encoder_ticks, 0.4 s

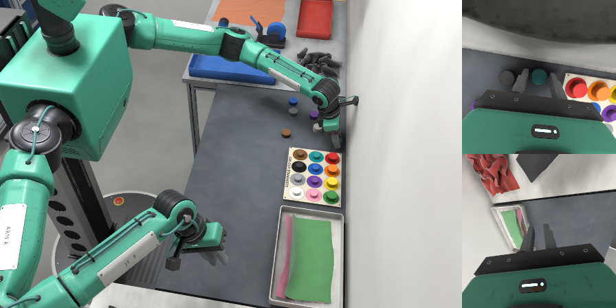R joints 71 75 -74 130 64 -77 -34, 511 -339 151, 42 1 -91, -91 -1 -42, 20. L joints 67 29 -69 64 57 -72 34, 801 246 18, 34 0 -94, 0 -100 0, 44. Torso joints 605. Base. Camera 637 -818 1092, -13 65 -75, 98 19 0
2861,2897,1211,3531,2781,1167,1664,20,2807,2378,1260,2782,2696,1229,2433,44,605,0,0,2048

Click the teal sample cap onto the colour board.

2861,2897,1211,3531,2781,1167,1664,20,2807,2378,1260,2782,2696,1229,2433,37,605,0,0,2048
